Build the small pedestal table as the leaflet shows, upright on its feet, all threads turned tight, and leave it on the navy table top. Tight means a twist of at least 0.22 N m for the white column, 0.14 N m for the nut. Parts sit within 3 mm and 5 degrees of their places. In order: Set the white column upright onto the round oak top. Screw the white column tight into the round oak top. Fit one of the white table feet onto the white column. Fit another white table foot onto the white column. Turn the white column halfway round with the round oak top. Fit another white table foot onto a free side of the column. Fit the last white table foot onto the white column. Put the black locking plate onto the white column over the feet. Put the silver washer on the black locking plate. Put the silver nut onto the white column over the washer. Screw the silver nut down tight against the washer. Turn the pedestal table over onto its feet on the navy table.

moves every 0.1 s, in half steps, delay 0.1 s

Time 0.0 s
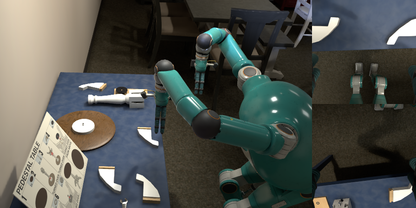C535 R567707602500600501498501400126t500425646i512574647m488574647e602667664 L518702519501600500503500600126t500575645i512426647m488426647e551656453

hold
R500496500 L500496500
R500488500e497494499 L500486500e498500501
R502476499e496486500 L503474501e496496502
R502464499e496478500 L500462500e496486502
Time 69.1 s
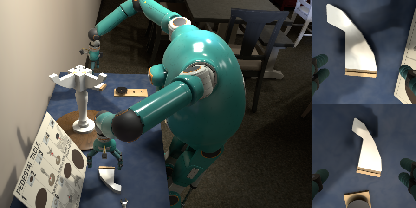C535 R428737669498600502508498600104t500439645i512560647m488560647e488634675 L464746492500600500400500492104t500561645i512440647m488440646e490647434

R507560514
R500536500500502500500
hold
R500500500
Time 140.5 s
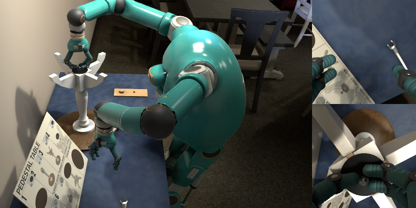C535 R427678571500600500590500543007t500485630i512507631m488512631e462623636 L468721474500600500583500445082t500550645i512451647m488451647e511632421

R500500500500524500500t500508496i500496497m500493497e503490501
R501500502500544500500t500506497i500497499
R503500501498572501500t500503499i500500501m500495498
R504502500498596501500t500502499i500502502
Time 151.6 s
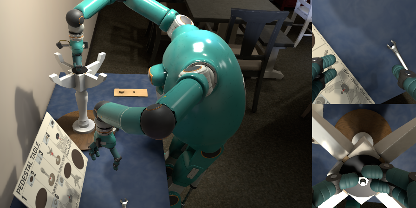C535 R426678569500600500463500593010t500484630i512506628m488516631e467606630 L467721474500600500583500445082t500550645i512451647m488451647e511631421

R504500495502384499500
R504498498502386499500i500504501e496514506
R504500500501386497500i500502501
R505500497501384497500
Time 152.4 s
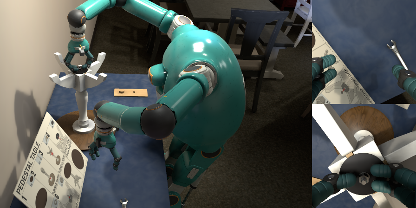C535 R428678569500600500422500437018t500481630i512516631m488517631e464614633 L468721474500600500583500445082t500550645i512451647m488451647e511631421

R503502505502386499500
R502500504502384499500
R500500504501384497500e496512506
R500500504501384497500
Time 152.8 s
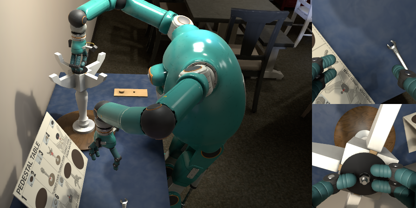C535 R428678570500600500488500401018t500481630i512516631m488517631e464616634 L467721474500600500583500445082t500550645i512451647m488451647e511631421

R500500504502384499500
R497498504502386499500e499510503
R497500504502386499500
R496500502502384499500
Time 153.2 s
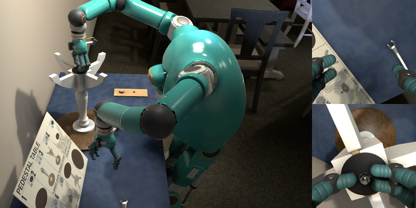C535 R428678571500600500568500427018t500481630i512516631m488517631e463619635 L467721474500600500583500445082t500550645i512451647m488451647e511632421

R496504502501384497500e496512502
R496500500501384497500
R496500500502384499500
R496500500500394500500e499506498
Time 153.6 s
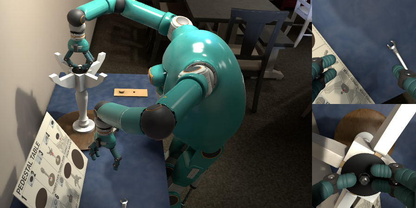C535 R427678571500600500599500517018t500481630i512516631m488517631e462623635 L467721474500600500583500445082t500550645i512451647m488451647e511632421

R497500499500434500500
R498498501500476500500
R500502500
hold
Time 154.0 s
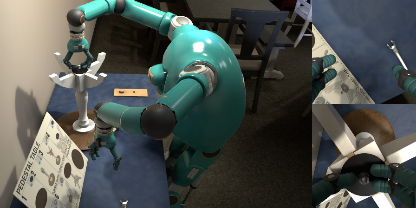C535 R426678571500600500589500545018t500481630i512516631m488517631e462623635 L467722474500600500583500445082t500550645i512451647m488451647e511632421

R500500500t500505500i500496500m500495500
Rt500506500i500495500
R500500500501498502500i500495500m500494500
R500500500501500502500t500504500i500495500m500494500
R500500500500504500500t500503500i500495500m500494499
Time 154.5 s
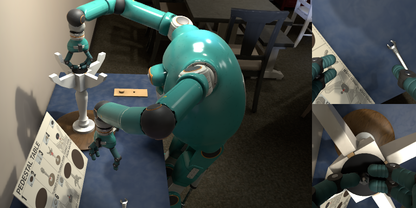C535 R426678571499600500589500546008t500487630i512512631m488512631e462623635 L467721474500600500583500445082t500550645i512451647m488451647e511631421

Rt500498500i500495500m500500499
R500502500500504500500i500495500
R500502500500508500500t500502498i500499499m500497498
R500500500500512500500t500505498i500500499m500495498
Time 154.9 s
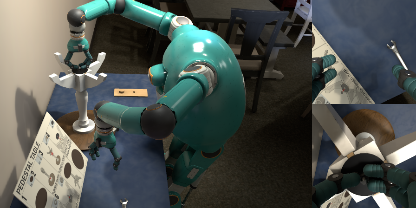C535 R426678571500600500590500543006t500486630i512507631m488512631e462623635 L467721474500600500583500445082t500550645i512451647m488451647e511631421

R500500500500524500500
R500500500500542500500i500500499
R503500501498572501500m500494497
R504502500498596501500e504488503
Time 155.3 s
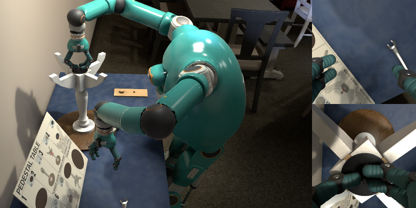C535 R427678571500600501597500525004t500488629i512506630m488512631e462623635 L467721474500600500583500445082t500550645i512451647m488451647e511631421

R504502500498606501500i500499500m500493497
R504502498498608501500t500504498
R504502498498608501500t500505497i500498499m500492496e502488499
R503502496498610501500t500506497
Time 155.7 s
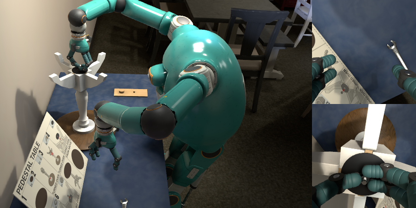C535 R428678571500600500587500450004t500488629i512506629m488512631e463621636 L468721474500600500583500445082t500550645i512451647m488451647e511631421

R503500496498610501500t500506496i500498498m500491495
R500500496498610501500t500507496i500498499m500490495e504486494
R500500496498610501500
R499500494498608501500
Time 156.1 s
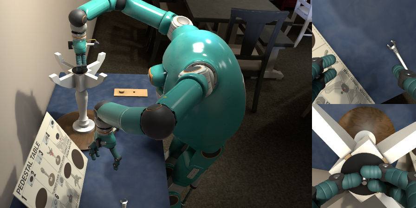C535 R428678570500600500522500402003t500488629i512504628m488512631e464618635 L467721474500600500583500445082t500550645i512451647m488451647e511631421

R497502495498608501500t500507496i500499500m500489494e500486491
R497502495498610501500
R495502496498610501500
R494502496498608501500e503488492
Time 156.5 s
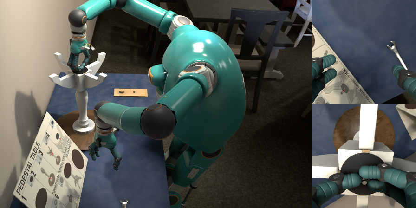C535 R428678569500600500434500425002t500488629i512502627m488512632e464614633 L468722474500600500583500445082t500550645i512451647m488451647e511632421

R495502498498608501500
R495502498499610503500e504482491
R493502499499610503500
R494502501498608501500
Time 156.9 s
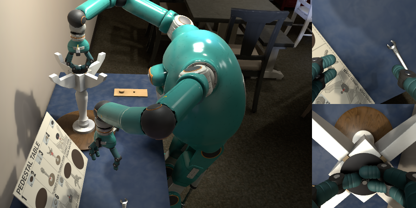C535 R427678569499600501400499497002t500488629i512502627m488512632e465611631 L468722474500600500583500445082t500550645i512451647m488451647e511632421

R492502502498608501500e506484495
R493502504498610501500e505482493
R493502504499610503500e507482496
R494502505499602503500e505486497
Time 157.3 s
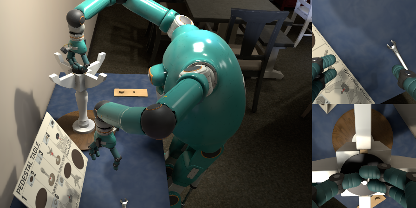C535 R427678569500600500423500564002t500488629i512502627m488512632e466608630 L468721474500600500583500445082t500550645i512451647m488451647e511631421

R496500505498562501500e504490498
R496500502498522501500
hold
hold
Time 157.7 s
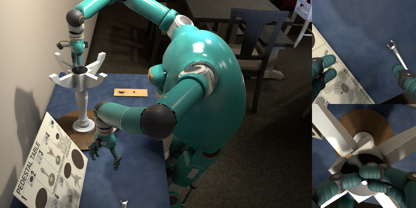C535 R426678569500600500463500593002t500488629i512502627m488512632e467606630 L468722474500600500583500445082t500550645i512451647m488451647e511632421

R496502502500498500500t500505497m500491495
R496502502500496500500t500502499m500497499
R496502502500496500500t500499500i500501500m500501500
R498502501502490499500t500498500i500502500m500502500
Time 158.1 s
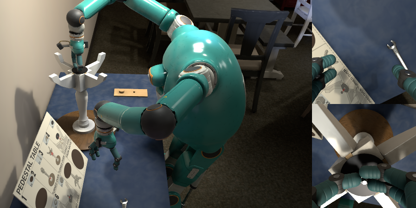C535 R426678569500600500462500592002t500488630i512502627m488512632e467606630 L468721474500600500583500445082t500550645i512451647m488451647e511632421

R500502500502456499500t500496500i500504500m500504500
R501502497502422499500t500495500i500505500m500505500
R504500498502408499500t500495500i500511502
R505498497502406499500t500498500i500510502m500502499e497510504
